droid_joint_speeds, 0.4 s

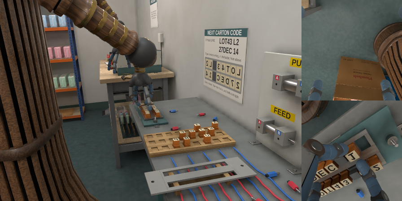R joints -29 54 -79 73 52 -88 76, 353 388 874, 1 0 -100, 92 38 1, 28, tips 0 -22 179, 115 0 177, 0 25 179, -115 0 177. L joints 107 119 -142 115 106 -34 143, 211 744 1022, 0 0 -100, 93 -38 0, 195, tips 0 110 179, 110 0 179, 0 -110 179, -110 0 179. Torso joints 475. Base. Camera 413 -862 1271, -1 96 -30, 100 -1 -5

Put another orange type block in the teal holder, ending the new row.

[0.43, 0.09, -0.13, 0.47, 0.13, -0.18, -0.56, 0.86, 0.000, 0.000, 0.000, 0.050, 0.000, -0.028, 0.000, -0.009, -0.002, -0.050, 0.000, -0.028, 0.00, 0.00, -0.01, 0.00, -0.01, 0.01, 0.01, 0.00, 0.000, 0.000, 0.000, 0.000, 0.000, 0.000, 0.000, 0.000, 0.000, 0.000, 0.000, 0.000, 0.003, 0.000, 0.000, 0.000]
